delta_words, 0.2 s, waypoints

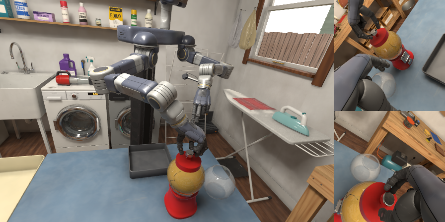R 113 376 472, -1 100 0, 100 1 6, 36, tips 15 21 124, 24 72 125, 6 72 125, -10 41 61, -22 40 55. L 172 362 721, 0 100 0, 24 0 97, 96, tips 15 12 123, 23 -106 124, 6 -106 125, -10 -40 67, -21 -39 59. Base. Camera 1468, 4 43 90, 100 -9 0

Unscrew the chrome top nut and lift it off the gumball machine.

R right 1 cw 21 tipright 1t500500500i500500500m500501500r500499505l501499504 L right 1t500500500i499500500m500500500r500500500l500500500 B500500500
